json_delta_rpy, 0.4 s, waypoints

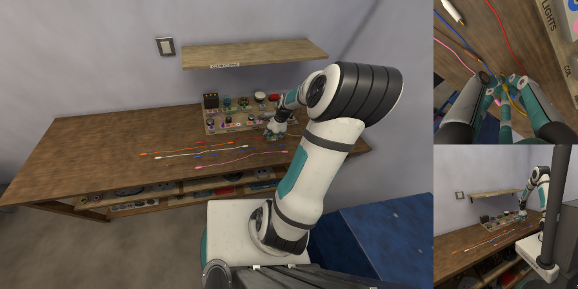R 530 -151 60, 1 -3 -100, 14 -99 3, 9, tips 0 -15 146, 11 -4 148, 7 9 146, -7 9 146, -11 -3 148. Base. Camera 15 184 723, 58 -2 -81, -3 -100 0

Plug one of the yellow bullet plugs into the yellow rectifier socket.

{"arm": {"position": {"x": -0.8, "y": -0.1, "z": 21.5}, "rotation": {"roll": 0.1, "pitch": 0.0, "yaw": -0.3}, "grip": 0.00, "thumb": {"thumb_x": 0.0, "thumb_y": 16.0, "thumb_z": -9.5}, "index": {"index_x": -28.4, "index_y": 8.7, "index_z": -20.2}, "middle": {"middle_x": -14.4, "middle_y": -20.2, "middle_z": -16.8}, "ring": {"ring_x": 14.4, "ring_y": -19.2, "ring_z": -16.9}, "little": {"little_x": 29.3, "little_y": 9.9, "little_z": -21.7}}, "base": {"forward": -0.1, "left": 0.7, "turn_left": 0.0}}
